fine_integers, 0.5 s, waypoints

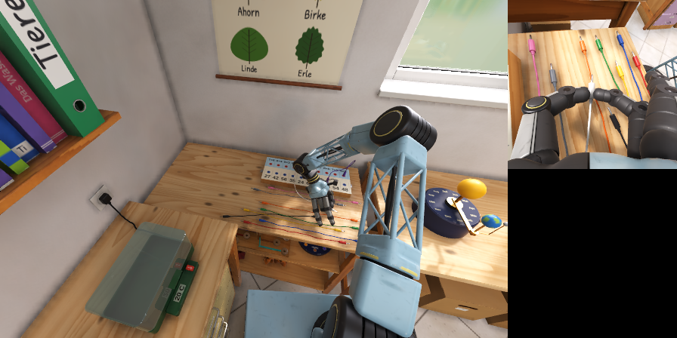R 624 -152 44, -41 -56 -71, -87 46 14, 4, tips 0 -16 159, 30 99 175, 0 11 161, -30 102 172. Base. Camera 21 207 933, 70 4 -72, 5 -100 0
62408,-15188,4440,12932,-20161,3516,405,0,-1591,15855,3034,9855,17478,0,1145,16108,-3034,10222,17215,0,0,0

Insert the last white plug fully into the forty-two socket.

67205,-8851,11754,15942,-22506,3424,0,0,-9,14837,3034,9450,17669,0,-1355,14393,-3034,9477,17635,2,0,-3
